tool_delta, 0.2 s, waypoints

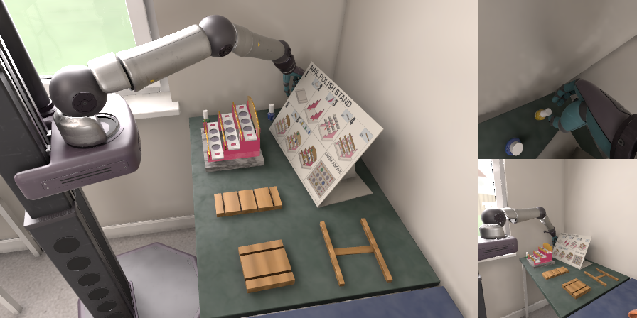R 193 678 1161, 0 100 0, 71 0 70, 27, tips 15 26 124, 24 68 125, 6 68 126, -10 41 66, -21 39 60. Base. Camera 1544, -2 67 75, 100 3 0

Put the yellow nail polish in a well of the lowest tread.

R501501503500500500499t500500500i500500500m500500500r500500500l500500501 B500500500
